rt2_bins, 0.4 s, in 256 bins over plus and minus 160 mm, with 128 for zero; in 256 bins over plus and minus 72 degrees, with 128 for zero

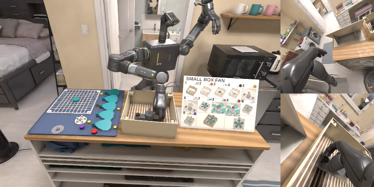R 553 -275 39, 0 0 -100, 89 -46 0, 30, tips 15 24 125, 24 69 125, 6 69 125, -10 40 63, -21 39 57. L 262 240 442, 0 0 -100, -100 0 0, 96, tips 15 12 123, 21 -106 124, 4 -106 125, -13 -107 122, -28 -104 102. Base. Camera 1128 -680 640, -76 35 -55, 40 92 3

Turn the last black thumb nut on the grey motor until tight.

0 126 128 129 129 128 196 177 128 128 128 128 128 128 128 128 128 128 128 130 128 128 129 128 128 128 128 128 128 0 128 128 128 128 128 128 128 128 128 128 128 128 128 128 128 128 128 128
